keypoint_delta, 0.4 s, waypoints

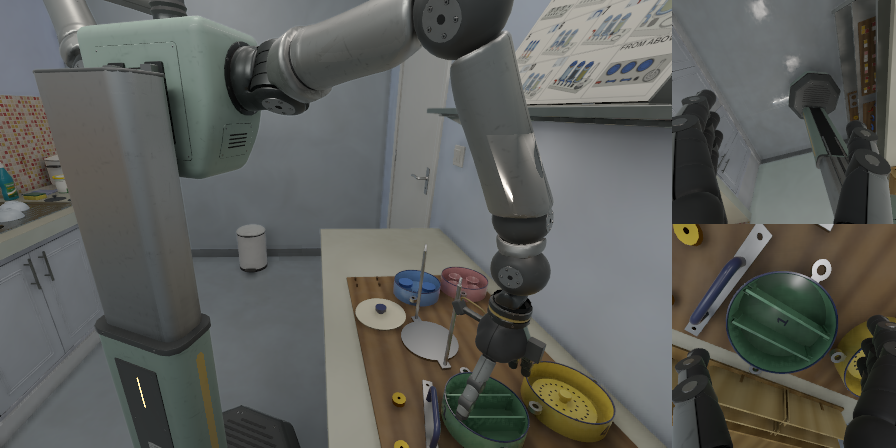R 281 450 404, 1 100 1, 80 -2 60, 126, tips 0 -86 139, 23 85 141, 0 84 140, -23 84 141. L -543 -4 1180, 0 100 0, 94 0 -34, 126, tips 0 76 145, 23 -74 147, 0 -74 147, -23 -74 147. Base. Camera 1367, 1 35 94, 100 -2 0

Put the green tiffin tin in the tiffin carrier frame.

R498545500501499500501499500t500500500i500500500m500500500r500500500 L500500500501500500501500500 B500500500
